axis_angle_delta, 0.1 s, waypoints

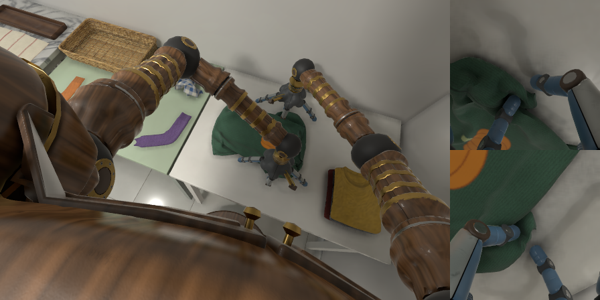R 771 -28 20, 0 0 -100, 100 0 0, 28, tips 0 -24 179, 146 0 158, 0 24 179, -146 0 158. L 435 -58 24, 0 0 -100, -100 0 0, 29, tips 0 24 179, 146 0 157, 0 -24 179, -146 0 158. Base. Camera 94 22 916, 38 15 -91, 37 -93 0

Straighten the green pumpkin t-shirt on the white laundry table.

right position: 0.0 0.0 -0.4; rotation: 0.08 -1.00 -0.01 0.5; gripper: 2.3; thumb: 0.0 0.3 0.0; index: 0.0 0.0 0.0; middle: 0.0 -0.4 0.0; ring: 0.0 0.0 0.0
left position: 0.0 0.1 -0.1; rotation: 0.25 0.65 0.72 0.7; gripper: 2.3; thumb: 0.0 -0.4 0.0; index: 0.0 0.0 0.0; middle: 0.0 0.3 0.0; ring: 0.0 0.0 0.0
base: 0.0 0.0 0.0
